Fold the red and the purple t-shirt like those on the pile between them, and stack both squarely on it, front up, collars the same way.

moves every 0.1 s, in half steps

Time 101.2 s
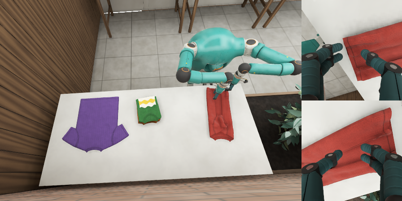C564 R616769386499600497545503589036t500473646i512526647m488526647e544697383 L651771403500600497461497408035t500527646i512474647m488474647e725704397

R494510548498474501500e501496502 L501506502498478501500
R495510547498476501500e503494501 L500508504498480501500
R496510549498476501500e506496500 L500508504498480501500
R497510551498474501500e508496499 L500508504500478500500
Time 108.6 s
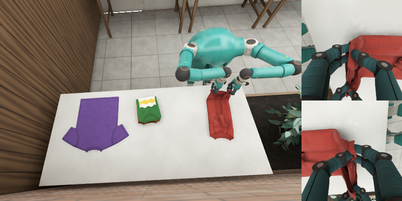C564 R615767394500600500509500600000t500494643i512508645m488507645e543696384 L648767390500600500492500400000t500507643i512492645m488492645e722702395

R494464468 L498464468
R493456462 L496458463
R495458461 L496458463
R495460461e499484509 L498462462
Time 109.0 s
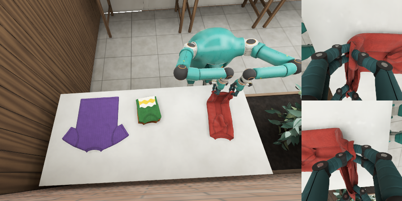C564 R614759386501600500509500600000t500494643i512508645m488507645e540694386 L647759383500600500492500400000t500507643i512492645m488492645e721700396

R496464463 L498464462
R494468464 L497468465
R494472464 L497472465
R495476465499500503500 L497476465e488488498
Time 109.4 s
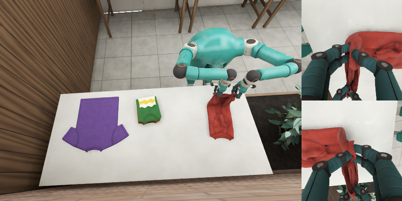C564 R613751378501600500508500600000t500494643i512508645m488507645e539692387 L646751374500600500492500400000t500507643i512492645m488492645e718698395

R497478465 L497478467
R497480467 L497480467
R495480467 L497480467
R495482467500500500500 L497480467
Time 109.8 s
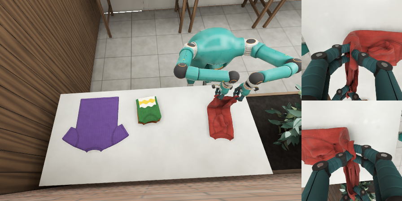C564 R612747372500600500508500600000t500494643i512508645m488507645e540691387 L646747368500600500492500400000t500507643i512492645m488492645e715696394

R497482467 L495482467
R495486467e506496500 L496486469
R495488467e506496500 L498488468
R495492467e508496499 L497492467
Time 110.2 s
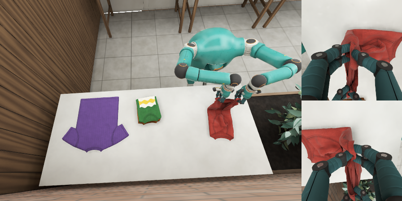C564 R611744363500600500508500600000t500494643i512508645m488507645e542691387 L645743360500600500492500400000t500507643i512492645m488492645e712696392

R497496467e507502497 L497496467
R497500465 L497500465
R495504465 L497504465497500499500
R495508465497500499500 L497510465
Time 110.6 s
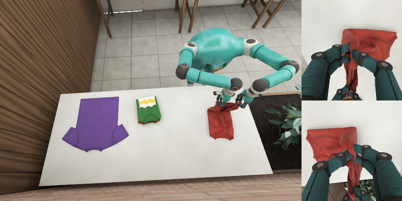C564 R610743356500600500508500600000t500494643i512508645m488507645e543692386 L644743352500600500492500400000t500507643i512492645m488492645e708697391

R496514463 L497514465496500502500e484504492
R496518463498500501500 L496516463e487504494
R496520463 L496518463497500499500
R497522465498500501500 L496524463497500499500
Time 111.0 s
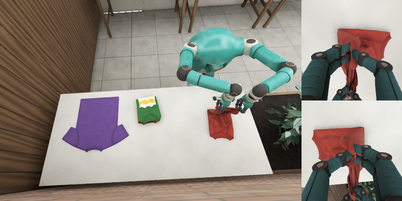C564 R609747348500600498508501600000t500494643i512508645m488507645e545695384 L644747345500600498492498400000t500507643i512492645m488492645e704698389

R495524465496500500500 L496522463
R495524465 L497522465
R497522467 L497524467497500499500
R497524467497500499500 L497524467496500500500
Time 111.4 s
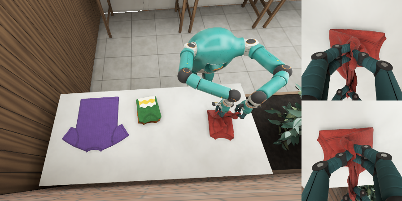C564 R608752340500600497508503600000t500494643i512508645m488507645e547698382 L643752337500600497492497400000t500507643i512492645m488492645e699702386

R495526467495500498500 L497526467494500502500
R496528469495500498500e503508497 L498528468494500502500
R498530468495500498500 L498530468494500502500
R498530468495500498500 L496530469494500502500
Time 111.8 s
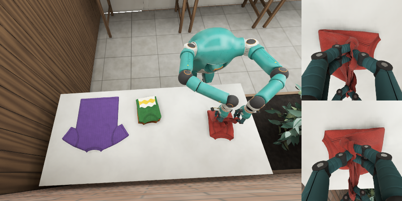C564 R608758333502600493508507599000t500494643i512508645m488507645e548701381 L642758330499600493492493401000t500507643i512492645m488492645e697706385

R496532469495500498500 L498532468494500502500
R494532470495500498500 L496532469494500500500
R495532472495502498500 L497532471494500500500
R497530476496500500500 L498528475494500502500
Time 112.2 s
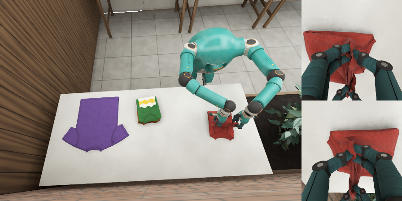C564 R607765326503599490509510599000t500494643i512508645m488507645e549706380 L641765323498599490492490401000t500507643i512492645m488492645e694710383

R499528477496500500500 L497526477
R500524478495500498500 L498524479496500502500e488508496
R496524480 L498524479
R497522482497500499500 L499520481496500502500
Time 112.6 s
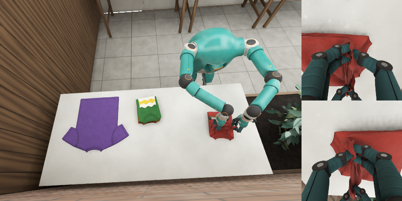C564 R607771321504599487508513599000t500494643i512508645m488507645e550709379 L641770318497599487492487401000t500507643i512492645m488492645e691713383

R498522484497500499500 L500522483496500502500
R500520483497500499500 L500520483
R500518483497500499500 L498520484496500500500
R498518486496500500500 L498518486
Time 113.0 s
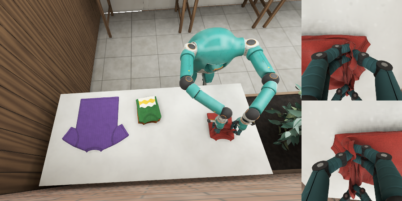C564 R606775317505599485509514599000t500494643i512508645m488507645e551712378 L641775314496599485492484402000t500507643i512492645m488492645e689716382

R499518487 L501518487496500502500
R497518488497500499500 L499516487
R498514490497500499500 L500514489498500501500
R500508494
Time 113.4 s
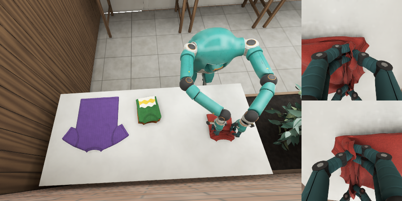C564 R606779315506598483509516598000t500494643i512508645m488507645e551715377 L641779312495598483492483402000t500507643i512492645m488492645e688719382

L499502498
hold
hold
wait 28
R500504496 L501504502
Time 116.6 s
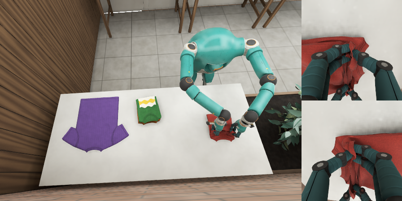C564 R606779314506598483509517598000t500494643i512508645m488507645e552715377 L640779311495598483492482402000t500507643i512492645m488492645e687719382

R501508491 L501508502t500494498m500506498
Rt500504498i500495498m500495498 Lt500495498i500504498m500505498
R498502496t500497501i500502500m500502500
R498500496t500492502i500506501m500506501 L500500500498500501500t500498499i500502499m500502499
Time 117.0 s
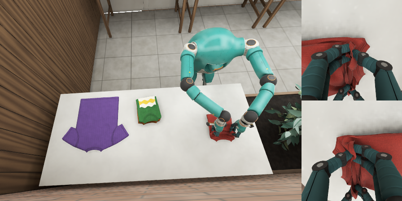C564 R606780313506598483509517598000t500494643i512508645m488508645e553716377 L641780312495598483492482402000t500507643i512492645m488492645e688719382

R499498498t500490502i500507501m500507501 L499498498t500505502i500496501m500497501
R499498498497500499500t500489501i500508501m500508501 Lt500510502i500492501m500492501
R499496498t500494501i500505501 L499496498t500509502
Rt500495500i500505500m500505500 Lt500510501i500492501m500491501
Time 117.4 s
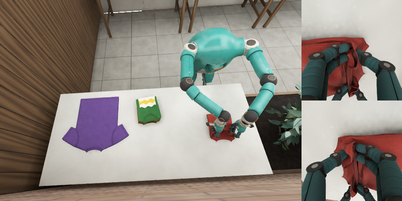C564 R606779313506598482509518598017t500482645i512516646m488516646e552715377 L641780311495598482492482402011t500515645i512486646m488486646e688719382

R502498499t500496500i500504500m500505500 L499498498497500499500t500505501m500495501
R501498497t500496500i500505500m500505500 L499498498t500506500i500494500m500494500
R501498497498500501500t500497500 L501498497
R500500496e503492501 L500500494498500501500i500497500
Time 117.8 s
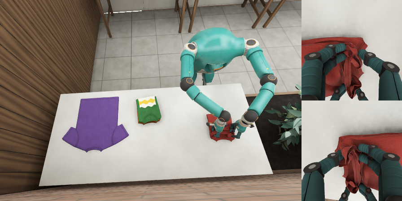C564 R606779312506598481509518598026t500478645i512521647m488521646e553715377 L641779311496598481492480402025t500522645i512480646m488480647e688719382

R500500489496500500500t500499500m500502500 L499500492496500500500i500498500m500498500
R500500485494500500500m500501500 L501500487496500500500t500501500
R499500481494500500500 L501498480494500500500
R500500478496500500500 L500502478494500500500
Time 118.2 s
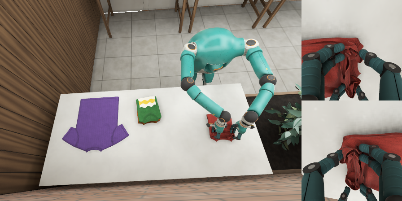C564 R606779309506597478509522597028t500477645i512522647m488522646e554715377 L640779308495597477492477403028t500523645i512478646m488478647e687719382

R499500477496500500500t500499500i500501500 L500502478494498500500i500499500m500499500
R500500478493500499500 L499500481496500500500
R501500480493500499500 L499500481495500498500
R498500486494502500500 L500500483493500499500
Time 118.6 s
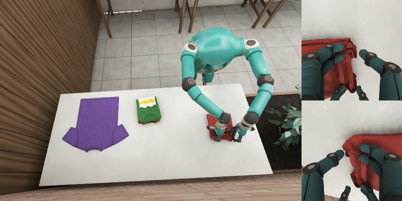C564 R606779304507596473509526596029t500476646i512523647m488522647e555716377 L640779303496596474492473404029t500524645i512477646m488477647e683720381

R500500489 L500500489494500500500
R500496494496500500500 L500496496
R498490496 L501490497497500499500
R497484499497500499500 L501484497496500500500
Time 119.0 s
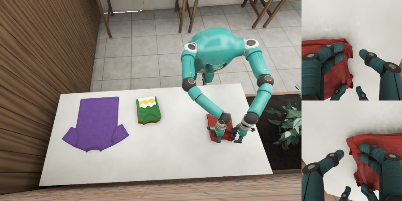C564 R606778303506595471509529595030t500476646i512523647m488522647e555716377 L640778302496595470492470405029t500524645i512477646m488477647e683720382

R497478499498500501500 L504478498e510478504
R497472499498500501500 L504470500498500501500e508474503
R497466499497500499500 L504464500e506480504
R498464501497500499500 L504466500498500501500
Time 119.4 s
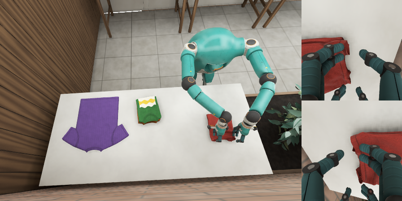C564 R605772302507595469509530595030t500476646i512523647m488522647e554713377 L641772301496595469492468405029t500524645i512477646m488477647e685716382

R498464501 L506464500
R498478501498500501500 L504478500
L502492499499500498500
hold
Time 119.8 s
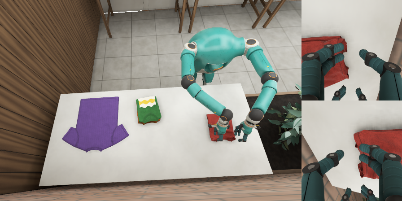C564 R605767302506594468509532594030t500476646i512523647m488522647e553710378 L642767301496594467492467406029t500524645i512477646m488477647e686713382

hold
hold
R512500513505500502500t500497500i500503500m500504500 L521498515502498499500t500502500i500499500m500499500
R522502523508498503500t500496500i500504500m500505500 L544496528t500503500i500497500m500497500
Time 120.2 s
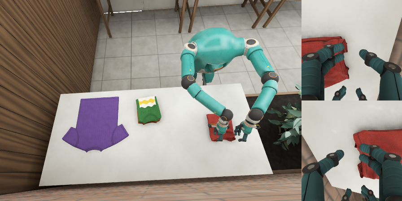C564 R606767303506595469509530595031t500475646i512523647m488523647e554710378 L643767302497595468492468406030t500524645i512477646m488477647e689713383

R526500528508498503500t500495500i500505500m500506500 L554496532504498500500
R525500529508498503500 L548496534506498500500t500503500i500497500m500497500
R524502527510498503500t500495500i500505500m500505500 L545496536506498498500
R523502525510500503500e513500501 L545496536504498498500t500503500i500498500m500498500e554484517
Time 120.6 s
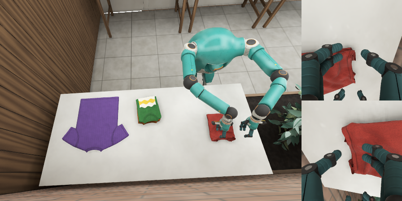C564 R611768310504597475507525597042t500470646i512529647m488529647e557710377 L654766310498596471494471405037t500527645i512474646m488474647e703711385

R521502524510500504500t500495500i500506500m500505500e523492497 L542496535504496498500t500502500m500498500
R520502522510498504500i500504500 L540496535504496498500t500502500i500497500m500497500
R517502521510498503500t500495500i500506500m500505500 L537496537506498500500i500498500m500498500
R515504522508498503500i500504500 L534498536506498500500t500502500i500497500m500498500
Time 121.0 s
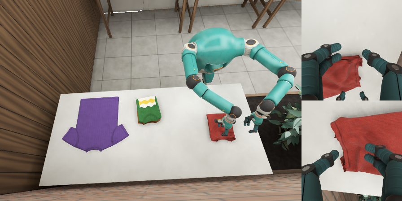C564 R615768314502598481506518598051t500466646i512533647m488533647e562709377 L663765317500596472495472404041t500530645i512472646m488471647e714708389

R515504522508498503500t500494500i500505500m500506500 L529498536504498498500
R515504522507498501500t500496500m500504500 L526498537504498498500t500502500i500498500m500498500
R515506522506498500500t500494500i500505500m500506500 L525496540t500502500m500498500
R515508522508498499500t500497500m500504500 L524496542503498501500t500502500i500498500m500497500
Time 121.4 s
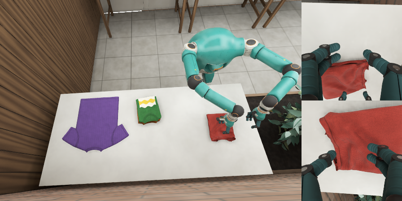C564 R619769320501599487504513599063t500459646i512539647m488539647e564709377 L669765326501597475497476403045t500532645i512469646m488469647e722707394

R515508522509498501500t500495500i500506500m500506500 L522498545503496501500t500502500m500498500
R513508521507498501500i500504500m500504500 L521500546t500502500i500497500m500498500e535486527
R512508519507500501500t500494500i500506500m500505500 L520498548502498499500t500502500i500498500m500498500
R511508517506500500500t500496500i500504500 L518496549503498501500t500503500i500498500m500498500
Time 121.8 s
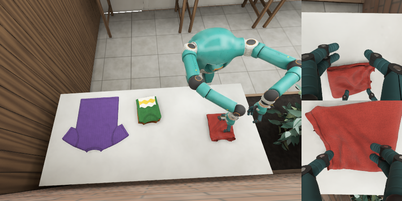C564 R621771324500600492503508600072t500455646i512544647m488544647e566710377 L674764335501597476499476403049t500534645i512467646m488467647e730705400

R510510515506498500500t500494500i500506500m500505500 L518498549503498501500t500502500i500498500m500498500
R508512514506498500500t500496500i500504500m500504500 L518500549503498501500t500502500i500498500m500498500
R506512509507498501500t500495500i500505500m500506500 L515500548503496501500i500498500m500498500
R502512506507498501500t500497500m500504500 L514498544t500502500i500498500m500497500
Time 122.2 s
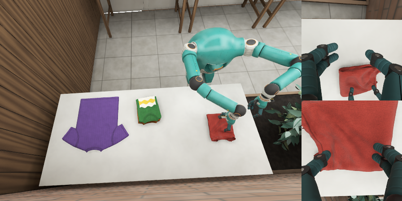C564 R623773327500600498502502600085t500448646i512550647m488550647e567712376 L678764347501597478501478403054t500536645i512465646m488465647e737704406

R502512504t500497500i500503500m500503500 L512498540503498501500i500498500m500498500
R501512502502500499500i500502500m500502500 L509500537503498501500t500503500i500497500m500498500
R500514500 L505500535502498499500t500502500m500498500
R500514500t500499500i500501500 L503500529502498499500
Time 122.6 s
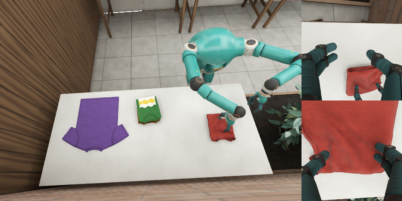C564 R624776328500600500501500600090t500446646i512553647m488553647e568714376 L680764356501598479503479402059t500539645i512463646m488463647e741704411

R500516500m500501500 L501500523
R500518500t500499500i500501500 L499500520
R500518500m500501500 L499500518
R500518500t500499500i500502500m500501500 L500500515e503492507
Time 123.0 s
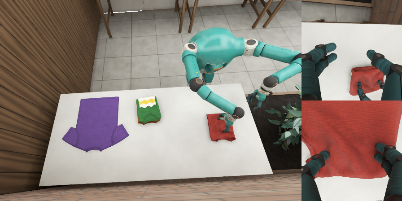C564 R624780328500600500501500600092t500445646i512554647m488554647e568716376 L680764360501598479503479402060t500539645i512462646m488462647e743703412

R500520500 L499500513
R500520500 L500500511
R500512500 L500500506
hold
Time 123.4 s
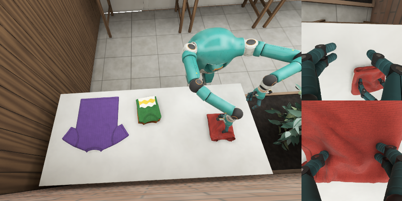C564 R624783328500600500501500600093t500445646i512555647m488555647e568718376 L680764363501598479503479402060t500539645i512462646m488462647e743702414

hold
Rm500501500
hold
R500502500
R500504500500502500500i500500499
R499504507500510500500e496494500
R499504513500518500500e486488503
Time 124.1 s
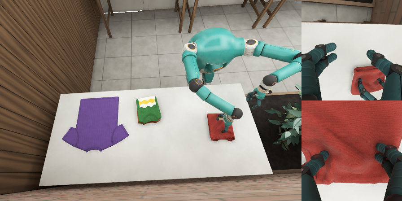C564 R623784329500600500506500600093t500444646i512554646m488555647e567717376 L680764363501598479503479402060t500539645i512462646m488462647e743702414

R498502516498522501500
R499502518498524501500i500501500
R499502518500524500500m500500499
R498500516500522500500
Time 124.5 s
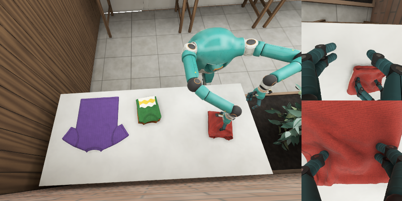C564 R623784333500600500524500597093t500444646i512555646m488554646e564715376 L680764363501598479503479402060t500539645i512462646m488462647e743702414

R498502516500522500500
R498502516500524500500m500501500
R498500516500524500500m500502500
R499500518500522500500
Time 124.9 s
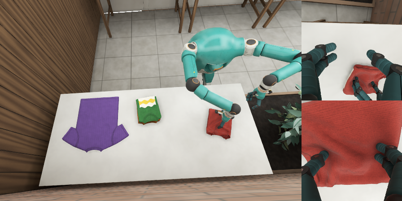C564 R622784336500600500540500592093t500444646i512555646m488555646e562715376 L680764363501598479503479402060t500539645i512462646m488462647e743702414

R499500518500522500500i500501501
R498502516498522501500t500499500m500502501
R498502516498522501500e491486504
R499500518500524500500
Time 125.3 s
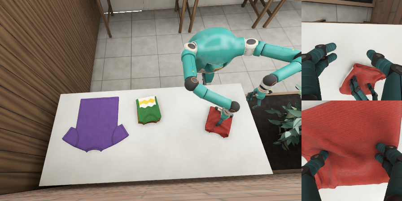C564 R622783340500600500555500583095t500444646i512555647m488556647e559713377 L680763363501598479503479402060t500539645i512462646m488462647e743702414

R499500518500524500500
R498504516500522500500
R498500516500522500500m500500499
R498500516500522500500m500499500
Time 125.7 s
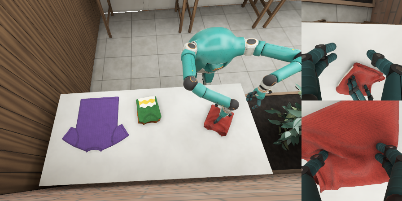C564 R621784344500600500569500572095t500443646i512555647m488556647e557712377 L680764363501598479503479402060t500539645i512462646m488462647e743701414

R499502518500522500500t500501500
R498502516500522500500i500501499
R498500516500524500500
R498500516500524500500i500501499
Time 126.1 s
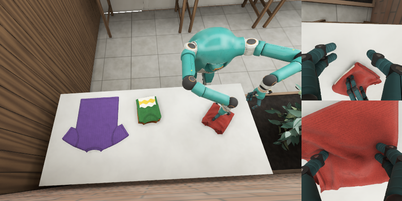C564 R621784348500600500581500559094t500444646i512555646m488555647e555711377 L680764363501598479503479402060t500539645i512462646m488462647e743701414

R498502516500522500500e494488502
R500502515500520500500
R500500511500514500500t500500499
hold
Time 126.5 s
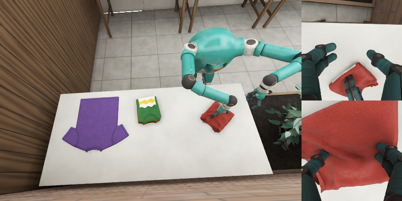C564 R621784350500600500587500548094t500444645i512555646m488555647e554709378 L680763363501598479503479402060t500539645i512462646m488462647e743702414

hold
hold
Rt500500501
Ri500501501
hold
Rm500499500
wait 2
R501502497500494500500
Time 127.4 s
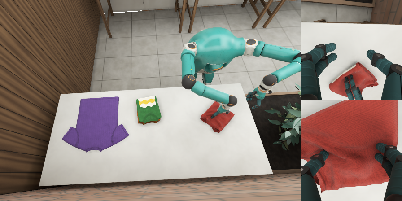C564 R621784350500600500587500549094t500444646i512555647m488555647e554709378 L680764363501598479503479402060t500539645i512462646m488462647e743702414

R503502497500488500500i500500499
R502500495499488503500
R502500495499488503500
R504502494500486500500
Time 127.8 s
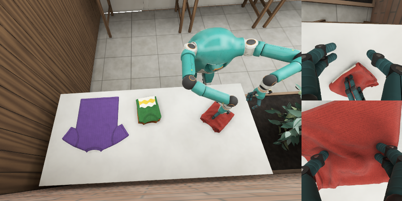C564 R621784349500600500584500555094t500444646i512555646m488555647e555710378 L680764363501598479503479402060t500539645i512462646m488462647e743702414

R505502496500486500500
R505500496500488500500
R502500495500488500500m500501500
R501504497
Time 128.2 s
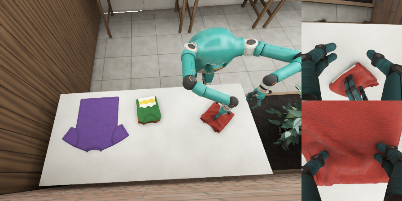C564 R622784348500600500578500563094t500444646i512556646m488554647e556711377 L680764363501598479503479402060t500539645i512462646m488462647e743702414

R502504499502498499500i500499501
R500504500501500497500
R500506500501500497500
Rm500502499
